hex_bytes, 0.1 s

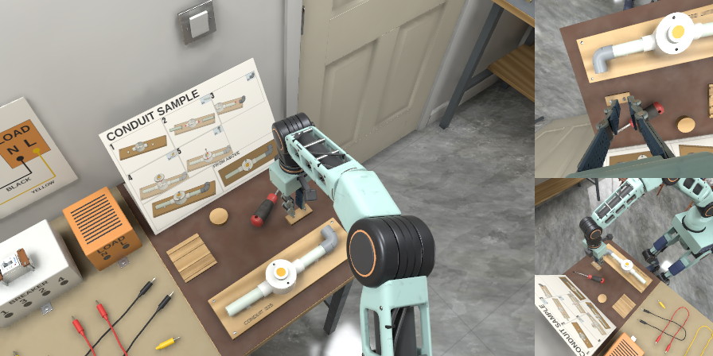R 45 991 565, 4 100 0, -79 3 -61, 20. Camera 1082, -2 84 55, 100 2 0

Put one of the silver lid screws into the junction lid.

7F57F189E7E47FF81DDBB
